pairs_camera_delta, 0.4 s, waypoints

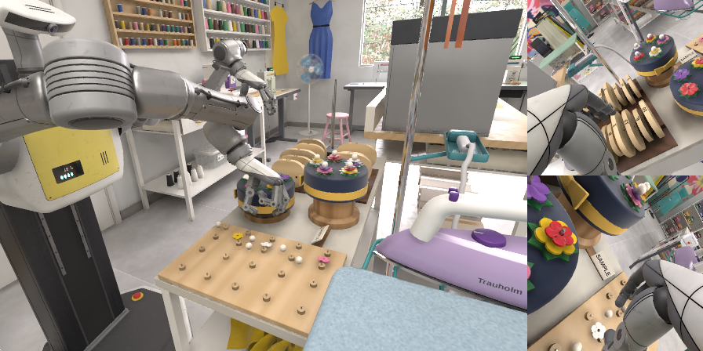R 3 96 713, -4 99 11, 99 6 -14, 21, tips 15 25 122, 17 76 124, 7 47 80, -11 43 71. L -31 -238 1049, 5 92 38, -93 -10 36, 104, tips 9 10 133, 25 -112 135, 6 -113 135, -11 -113 131. Base. Camera 452, -5 -92 -38

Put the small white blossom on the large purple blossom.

R: position x=+6 y=+55 z=-2 rotation rx=-2.6 ry=-5.6 rz=+0.7 grip=+1 thumb thumb_x=+0 thumb_y=+1 thumb_z=+0 index index_x=+0 index_y=+0 index_z=+0 middle middle_x=+0 middle_y=+0 middle_z=-1 ring ring_x=+0 ring_y=+0 ring_z=+0 | L: position x=+0 y=+0 z=+0 rotation rx=+0.0 ry=+0.0 rz=+0.0 | base forward=+0 left=+0 turn_left=+0.0
